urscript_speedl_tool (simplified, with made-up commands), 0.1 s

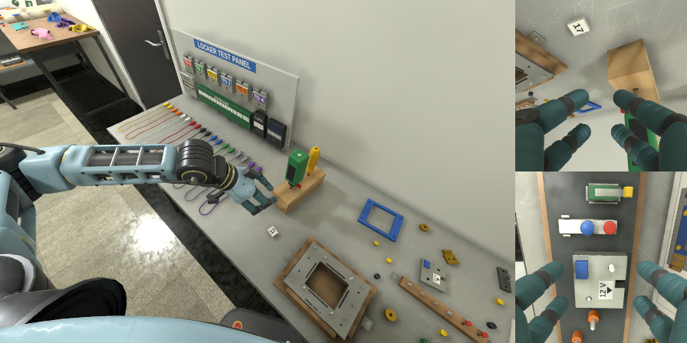R 697 546 -405, 0 100 0, 66 0 75, 63, tips 19 -40 131, 19 40 131, -19 39 131, -19 -39 131. L 20 454 287, 62 77 14, -23 0 97, 21, tips 19 18 131, 19 -19 131, -19 -18 131, -19 18 131. Base. Camera 613, 0 77 63, 100 0 0

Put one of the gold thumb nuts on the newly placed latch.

right: speedl(in_tool([0.059, 0.099, -0.259, -0.02, -0.04, -0.42]), a=5)
right: rq_move(108)
right: set_thumb([0.000, 0.000, 0.000])
right: set_index([0.000, 0.000, 0.000])
right: set_middle([0.000, 0.000, 0.000])
right: set_ring([0.000, 0.000, 0.000])
left: speedl(in_tool([0.003, -0.001, -0.003, 0.00, 0.00, 0.00]), a=5)
left: rq_move(208)
left: set_thumb([0.000, 0.000, 0.000])
left: set_index([0.000, 0.000, 0.000])
left: set_middle([0.000, 0.000, 0.000])
left: set_ring([0.000, 0.000, 0.000])
set_base([0.000, 0.000, 0.00])
